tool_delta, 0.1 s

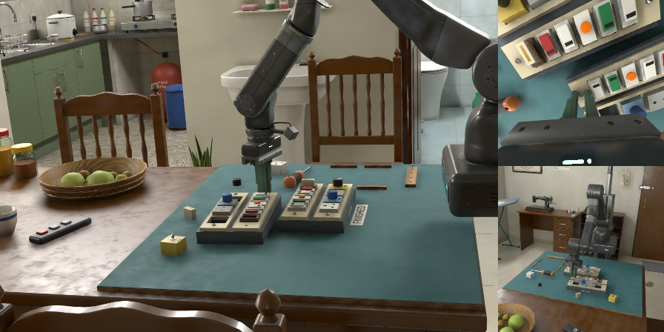R 3 511 1657, 0 100 0, -52 0 -86, 12. Base. Camera 573, -2 26 96, 100 7 0

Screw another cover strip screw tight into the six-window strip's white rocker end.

R500500499500500523488 B500500500
